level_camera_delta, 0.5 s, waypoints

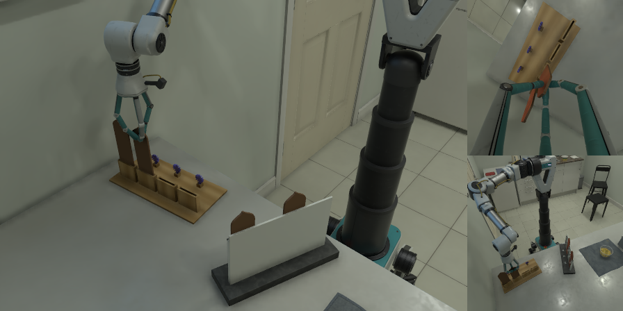R -270 720 1028, 0 100 0, -56 0 -83, 5, tips 0 -9 200, 6 5 199, -7 6 199. Base. Camera 1682, 0 61 79, 100 1 0

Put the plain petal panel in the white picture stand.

R500469500500500500499t500515495i486488493m513489494 B500500500
